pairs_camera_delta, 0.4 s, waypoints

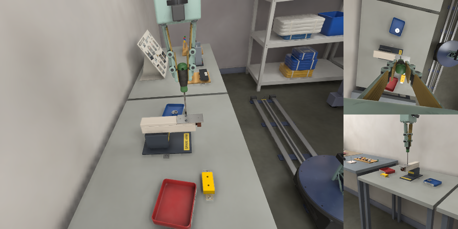R 37 -138 630, 11 80 59, 99 -9 -6, 30. Camera 570, -11 -80 -58

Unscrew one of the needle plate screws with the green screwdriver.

position x=+1 y=+6 z=+5 rotation rx=-1.0 ry=-6.3 rz=-4.5 grip=-9
